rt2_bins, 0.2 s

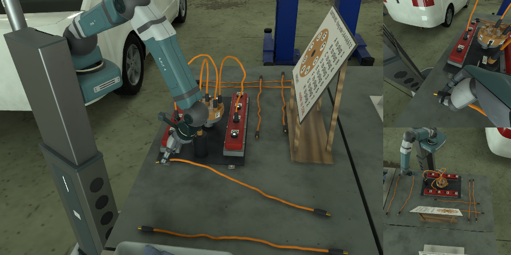R 39 -381 950, -59 24 -77, 75 53 -40, 2, tips 14 34 124, 17 59 125, 7 45 63. Base. Camera -545 -1086 1660, 60 58 -55, 66 -75 -7

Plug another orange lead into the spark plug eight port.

0 154 141 143 102 132 134 255 129 129 128 128 128 128 128 128 128 128 128 128
